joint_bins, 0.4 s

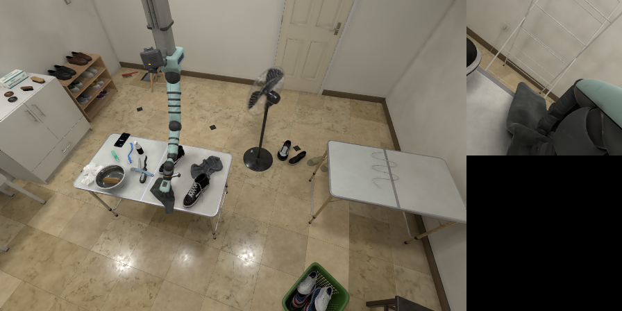R joints -11 32 45 8 -29 2, 686 114 27, 21 1 -98, 98 3 21, 4, tips 15 36 125, 21 55 126, 5 56 125, -12 43 56, -28 40 51. Torso joints 264. Base. Camera 1321 748 1563, -59 -12 -80, -22 98 1

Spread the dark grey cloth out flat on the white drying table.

125 127 129 130 128 129 0 128 128 128 128 128 128 128 128 128 128 128 128 128 128 128 128 128 128 128
